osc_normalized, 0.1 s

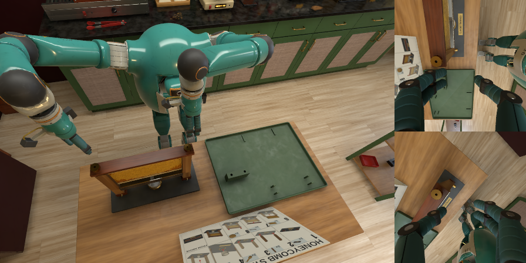R 449 -351 1217, 0 1 -100, -76 -65 -1, 50, tips 0 -34 145, 12 33 147, -12 33 146. L 445 -10 1214, 1 0 -100, -100 5 -1, 50, tips 0 34 145, 12 -33 146, -12 -34 146. Base. Camera 789 -107 1742, -50 18 -85, 25 97 6

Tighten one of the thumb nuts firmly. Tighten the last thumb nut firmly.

[-0.054, -0.025, 0.018, 0.000, 0.000, 0.000, 0.21, 0.000, 0.000, 0.000, 0.000, 0.000, 0.000, 0.000, 0.000, 0.000, -0.055, 0.024, 0.019, 0.003, 0.004, 0.000, 0.19, 0.000, 0.000, 0.000, 0.000, 0.000, 0.000, 0.000, 0.000, 0.000, 0.000, 0.000, 0.000]
